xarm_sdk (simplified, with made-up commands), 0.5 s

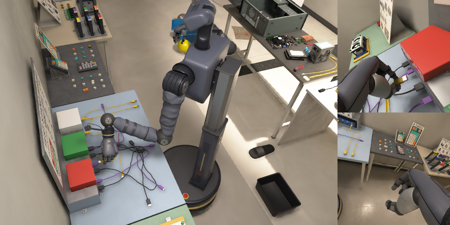R 367 -398 294, -9 18 -98, 90 43 0, 16, tips 15 25 125, 15 69 126, 7 43 74, -10 40 66, -22 39 60. L 279 560 132, 12 19 -97, 76 -64 -4, 1, tips 16 -35 125, 18 -58 127, 7 -45 63, -10 -43 56, -22 -42 51. Base. Camera -358 1142 1423, 30 -60 -74, -87 -49 5
right.set_servo_cartesian([367.1, -397.5, 294.4, -179.9, -11.3, 115.5])
right.set_gripper_position(142)
right.move_thumb(14.7, 24.9, 124.6)
right.move_index(15.1, 68.8, 125.5)
right.move_middle(6.6, 43.0, 73.6)
right.move_ring(-9.8, 40.4, 65.8)
right.move_little(-21.6, 39.4, 59.8)
left.set_servo_cartesian([278.8, 560.3, 131.8, -177.8, -13.0, 49.4])
left.set_gripper_position(10)
left.move_thumb(16.2, -35.3, 124.5)
left.move_index(18.3, -58.0, 126.7)
left.move_middle(6.8, -44.8, 63.0)
left.move_ring(-10.4, -43.2, 55.6)
left.move_little(-22.0, -42.1, 50.9)
base.move(0.0, 0.0, 0.0)

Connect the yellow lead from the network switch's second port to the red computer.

right.set_servo_cartesian([366.8, -397.7, 294.3, -179.9, -11.3, 115.5])
right.set_gripper_position(137)
right.move_thumb(14.8, 25.4, 124.2)
right.move_index(14.9, 69.0, 125.5)
right.move_middle(6.6, 43.2, 73.8)
right.move_ring(-9.9, 40.4, 65.7)
right.move_little(-21.3, 39.2, 59.3)
left.set_servo_cartesian([297.0, 583.0, 127.5, -176.7, -13.1, 50.6])
left.set_gripper_position(3)
left.move_thumb(19.0, -55.8, 116.4)
left.move_index(19.6, -35.0, 116.5)
left.move_middle(6.8, -44.0, 63.5)
left.move_ring(-10.6, -42.9, 55.7)
left.move_little(-21.6, -42.0, 50.9)
